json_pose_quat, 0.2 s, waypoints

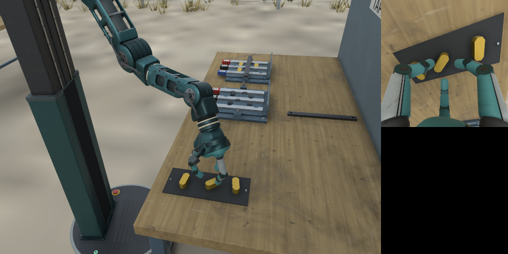R 477 -364 43, 0 0 -100, -50 87 0, 48, tips 0 -32 153, 28 16 152, -28 16 152. Base. Camera 466 -1010 651, -6 82 -56, 100 4 -4
{"arm": {"position": [0.477, -0.364, 0.043], "rotation": [0.000, -0.258, 0.966, -0.002], "gripper": 0.048, "thumb": [0.000, -0.032, 0.153], "index": [0.028, 0.016, 0.152], "middle": [-0.028, 0.016, 0.152]}, "base": [0.000, 0.000, 0.000]}

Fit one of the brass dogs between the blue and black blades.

{"arm": {"position": [0.475, -0.366, 0.031], "rotation": [0.000, -0.254, 0.967, -0.002], "gripper": 0.047, "thumb": [0.000, -0.031, 0.153], "index": [0.027, 0.016, 0.152], "middle": [-0.027, 0.016, 0.152]}}
